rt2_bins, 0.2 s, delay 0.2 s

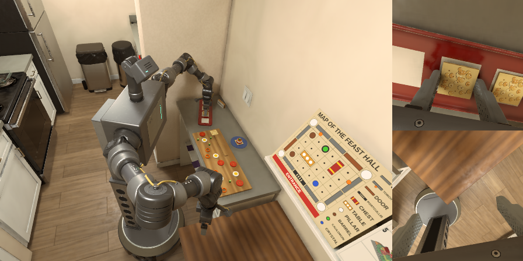R 458 -348 261, 0 0 -100, 0 -100 0, 110. L 306 665 28, 0 0 -100, -14 99 0, 50. Base. Camera 461 -805 1217, -11 72 -69, 98 19 4

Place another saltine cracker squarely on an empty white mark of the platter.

0 128 128 128 128 128 128 0 128 128 128 129 128 128 105 128 128 128
